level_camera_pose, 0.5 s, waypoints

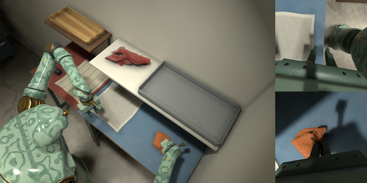R 237 1157 348, 12 93 34, 59 21 -78, 10. L -198 1044 507, 12 99 -11, -75 2 -66, 27. Base. Camera 1960, 4 84 54, 100 -5 0
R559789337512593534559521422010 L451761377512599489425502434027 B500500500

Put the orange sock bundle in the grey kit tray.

R554777336511594531559519422000
